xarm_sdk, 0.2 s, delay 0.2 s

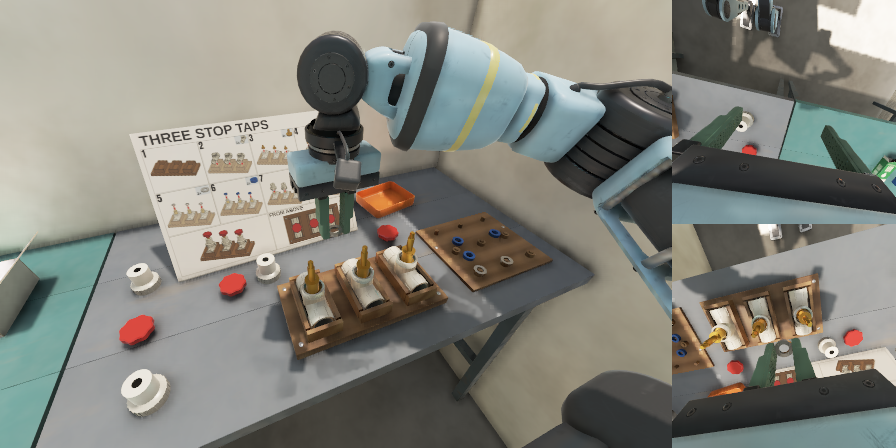R 513 -150 988, 0 0 -100, -1 100 0, 22. L 349 260 996, 0 0 -100, 0 100 0, 110. Base. Camera 217 -32 1246, 73 -29 -62, -37 -93 0
right.set_servo_cartesian([513.2, -149.7, 988.0, -180.0, -0.1, -179.7])
right.set_gripper_position(173)
left.set_servo_cartesian([348.6, 260.1, 995.5, 180.0, 0.0, 180.0])
left.set_gripper_position(850)
base.move(0.0, 0.0, 0.0)

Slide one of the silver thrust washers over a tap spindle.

right.set_servo_cartesian([519.2, -104.9, 957.9, -180.1, 0.1, -179.7])
right.set_gripper_position(0)
left.set_servo_cartesian([348.8, 260.2, 995.3, 180.0, 0.0, 180.0])
base.move(0.2, -0.2, 0.0)
